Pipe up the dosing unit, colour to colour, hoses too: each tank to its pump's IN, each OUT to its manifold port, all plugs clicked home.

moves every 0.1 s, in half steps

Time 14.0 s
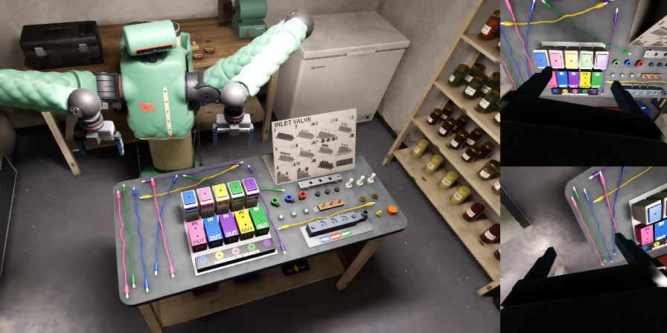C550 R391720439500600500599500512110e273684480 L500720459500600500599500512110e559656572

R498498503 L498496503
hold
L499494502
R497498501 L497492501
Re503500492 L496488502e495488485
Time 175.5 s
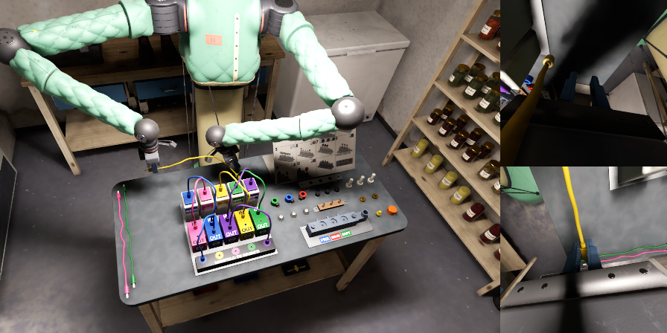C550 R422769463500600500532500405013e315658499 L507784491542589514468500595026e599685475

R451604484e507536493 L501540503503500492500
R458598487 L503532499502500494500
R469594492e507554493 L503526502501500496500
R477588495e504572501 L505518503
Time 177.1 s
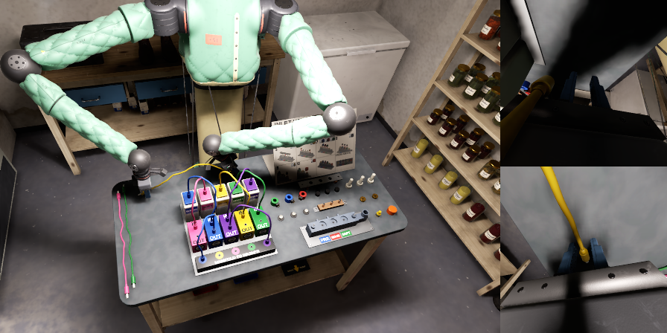C550 R411804459498600499532500405026e316676499 L507793491547587516468500595026e594690475

R499476502492500526500
R497474501491500532500 L503498502
R497472501489500536500
R496472499487500537500
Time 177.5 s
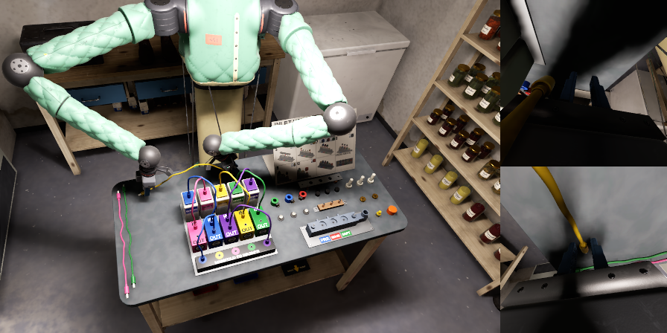C550 R410799459478597493532500405026e321676493 L507793491547587516468500595026e594690475

R496474499487500537500
R496474499487500537500e546512451
R494480501489500536500e542526461
R494482501489500536500e547532461
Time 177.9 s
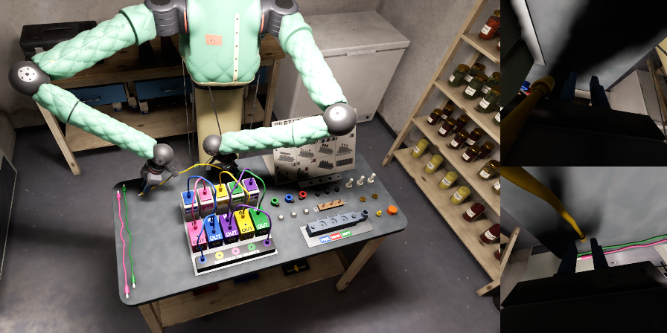C550 R409795458455588485532500405026e329678485 L507793491547587516468500595026e594691475

R497484501488500533500e549522458
R497488501489500531500
R497490501492500523500
R499494502493500517500
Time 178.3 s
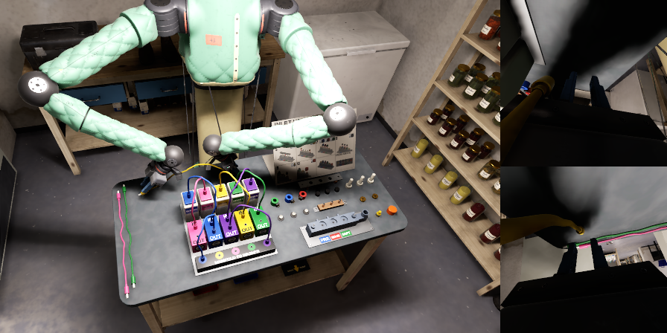C550 R408793458437575479532500405026e338682478 L507793491547587516468500595026e594691475

R499494502495500511500
R501496503497500508500
hold
R501498503
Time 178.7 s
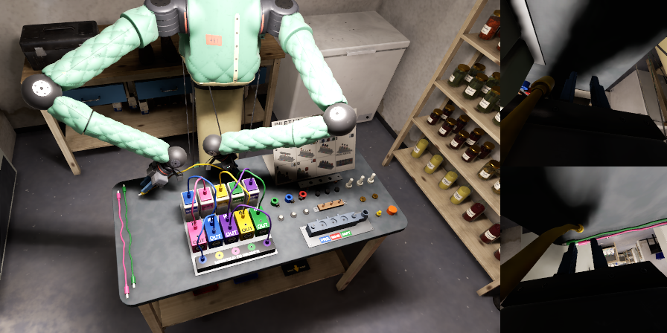C550 R408793458433571477532500405026e340683476 L507793491547587516468500595026e594691474

hold
hold
hold
hold
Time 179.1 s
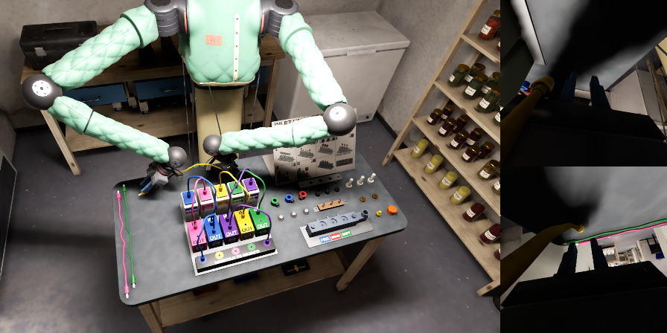C550 R407793458433571477532500405026e340683476 L507793491547587516468500595026e594691475

R502496501 L507498504502500494500
R503496499 L513500509503500488500
R504498498 L521504512504500483500
R503498495 L524506514506500480500
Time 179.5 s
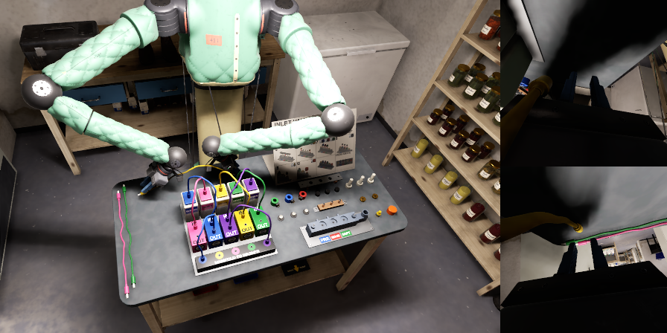C550 R408793457433571477532500405026e341683475 L510794492553583518468500595026e592691474

R503496495 L528506516508500477500
R505496496 L528506516508500477500e466506490
R505496496 L526508515508500477500
L525508516508500477500
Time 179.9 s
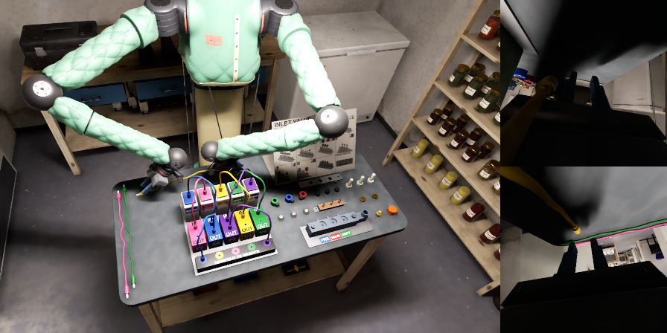C550 R408793456433571477532500405026e341683475 L515796495566572522468500595026e586692472

R504496498 L526510519508500477500
R504498498 L523512523507500478500
L520510532505500482500
L516506544503500488500
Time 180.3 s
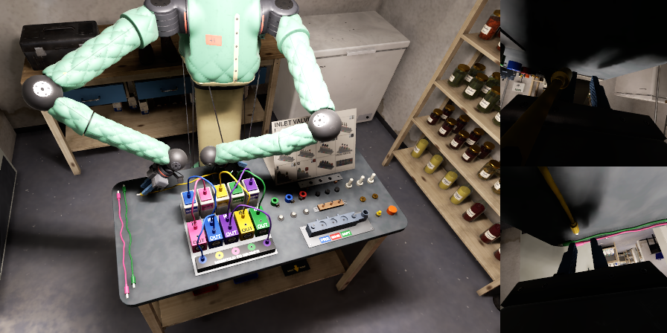C550 R408793455433571477532500405026e342683475 L519798499576559526468500595026e582696472

L509500549
L504500545
L502500537500500500500
R502496501 L500498529
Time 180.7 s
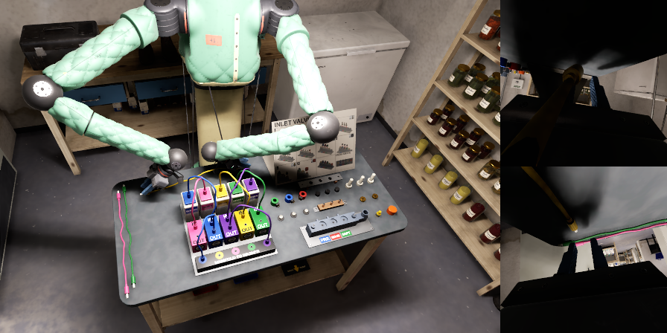C550 R408793455433571477532500405026e342683475 L520799508578557526468500595026e581699472

L500498519
L500498512
hold
hold
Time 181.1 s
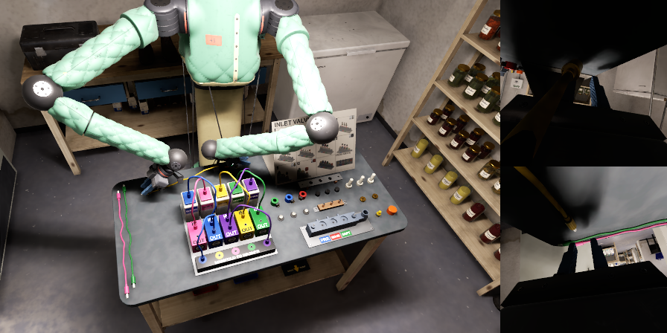C550 R408793455433571477532500405026e342683475 L520799510578557526468500595026e581700473

hold
hold
hold
hold
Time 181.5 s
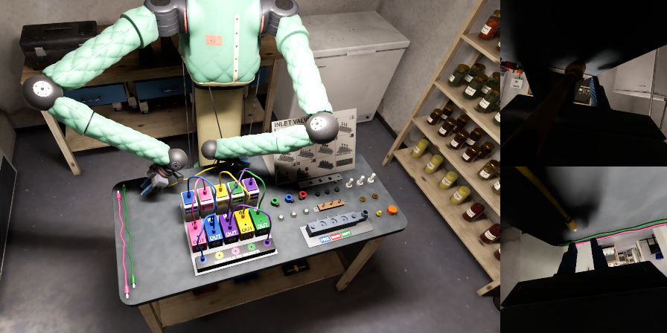C550 R408793455433571477532500405026e342683475 L520799510578557526468500595026e581700473

hold
hold
hold
hold
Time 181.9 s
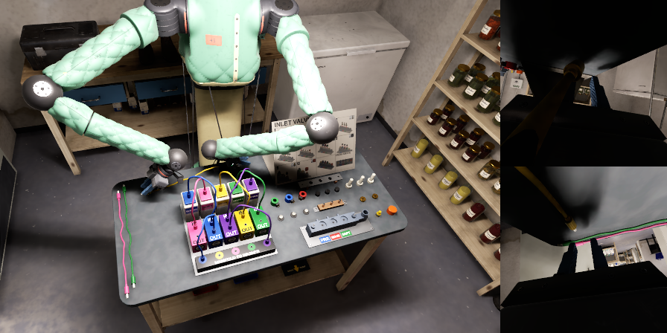C550 R408793455433571477532500405026e342683475 L520799510578557526468500595026e581700473

hold
hold
hold
hold
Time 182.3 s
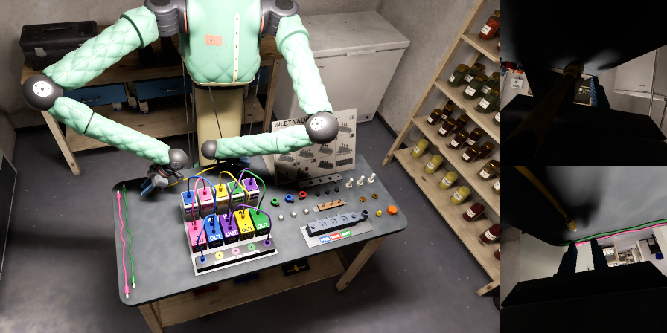C550 R408793455433571477532500405026e342683475 L520799510578557526468500595026e581700473

R507500512499498502500
R510506521499496502500
R512514525502496501500
R510520518502496501500
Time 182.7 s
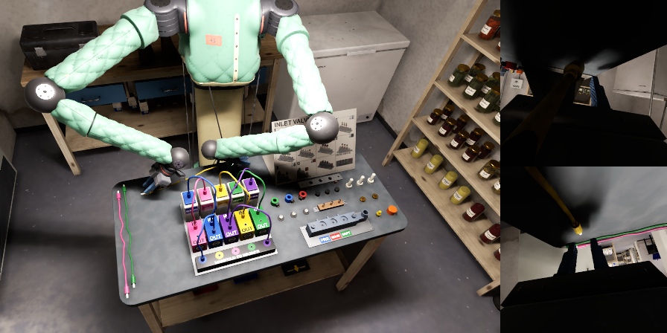C550 R410795458433571476534500406026e343684474 L520799510578557526468500595026e581700473

R506528513
R503530509 L501498503
R503526507
R504520505
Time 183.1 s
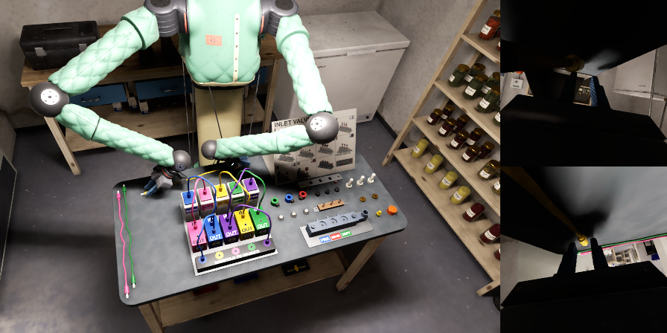C550 R411801460433570475535500406026e345688473 L520799511578557526468500595026e581700473

R503512502
R502504501
R502500501
hold
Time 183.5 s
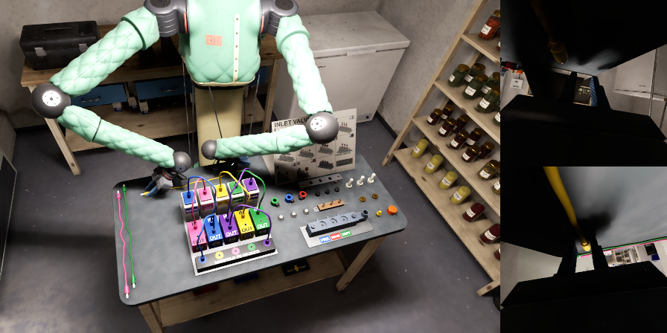C550 R411803460433570475535500406026e346690473 L520799511578557526468500595026e581700473

R501496503500500500474
hold
hold
hold
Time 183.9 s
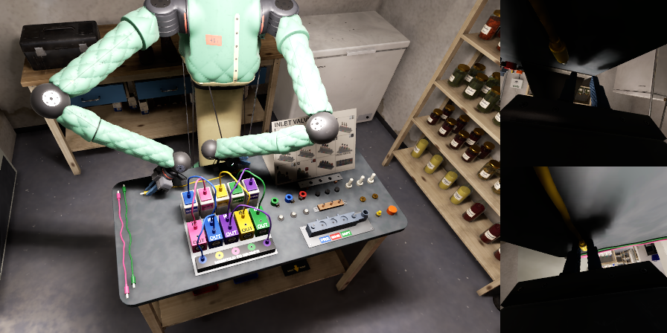C550 R411803460433571476535500406013e346690473 L520799511578557526468500595026e581700473

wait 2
L493494493498498506500
L483490482494496513500
L473484468491494521500
L468480462491492525500
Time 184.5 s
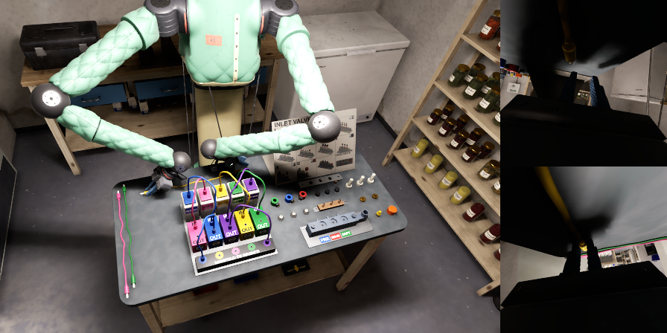C550 R411803460434571476535500406013e346690473 L517797507572564526466500594026e583698473

L464478460490492527500
L466482464491494525500
L475486472492494519500
L483488479494496513500
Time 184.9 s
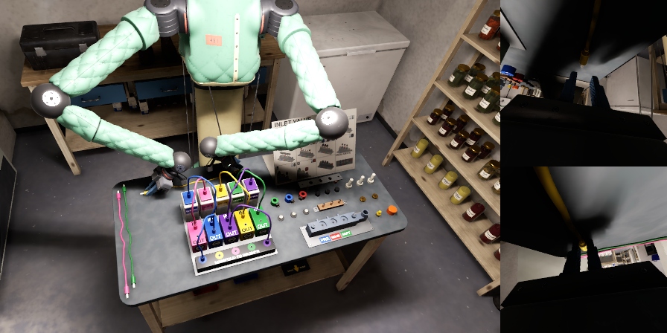C550 R411803460433571476535500406013e346690473 L510794499559577525461500592026e588694473

R502498501 L487492487496498509500
L493494493498498506500
L498496499498498503500
hold
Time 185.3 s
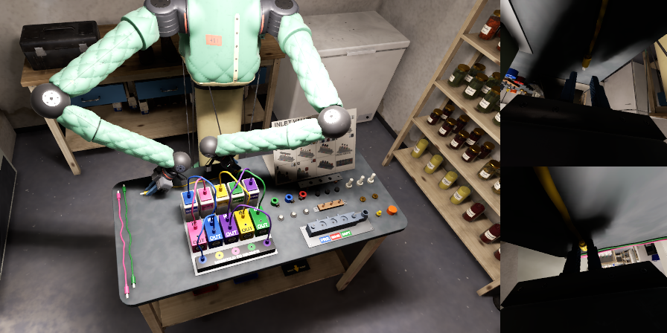C550 R411803460433571476535500406013e346690473 L508793497555580524459500591026e590693473

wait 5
L503500502
hold
hold
hold
